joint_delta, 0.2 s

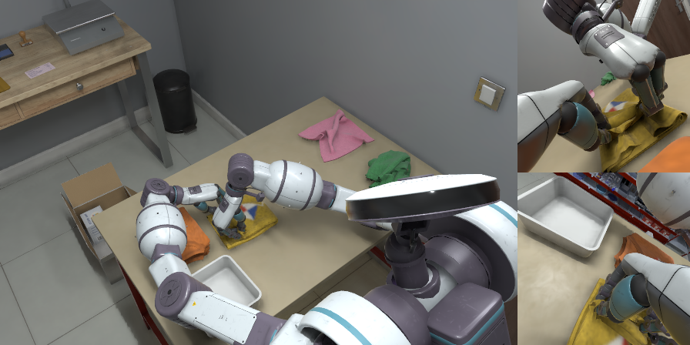R joints 74 18 -45 90 57 -95 -31, 721 3 41, -5 -29 -96, 16 94 -30, 0, tips 21 46 154, 31 65 155, 6 64 154. L joints 91 17 -62 46 122 -83 -91, 832 -13 47, -13 -43 -90, 27 85 -44, 0, tips 21 -46 154, 29 -63 155, 6 -60 154. Torso joints 438. Base. Camera -140 536 1307, 57 -42 -70, -63 -77 -5

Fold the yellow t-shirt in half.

R490505510509508512496500t502509495i498499497m500507500 L508504488512481509513500t502492496i500500498m500495498 B500500500
